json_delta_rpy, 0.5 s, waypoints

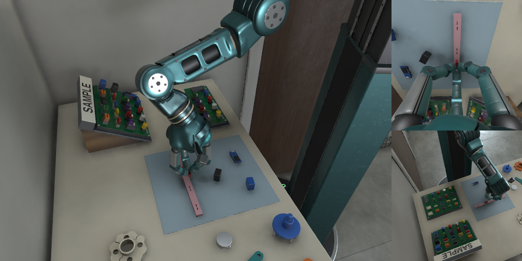R 324 217 823, 3 2 -100, 99 -14 3, 0, tips 0 -9 151, 8 5 152, -5 3 151. Base. Camera 274 686 1370, 5 -74 -67, -100 -6 0

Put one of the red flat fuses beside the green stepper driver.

{"arm": {"position": {"x": 17.6, "y": -116.8, "z": 14.3}, "rotation": {"roll": 2.9, "pitch": -7.7, "yaw": 1.0}, "grip": 0.13, "thumb": {"thumb_x": 0.0, "thumb_y": 21.1, "thumb_z": -13.5}, "index": {"index_x": -26.4, "index_y": -15.6, "index_z": -21.5}, "middle": {"middle_x": 23.0, "middle_y": -13.0, "middle_z": -19.0}}, "base": {"forward": 0.1, "left": 0.0, "turn_left": 0.0}}
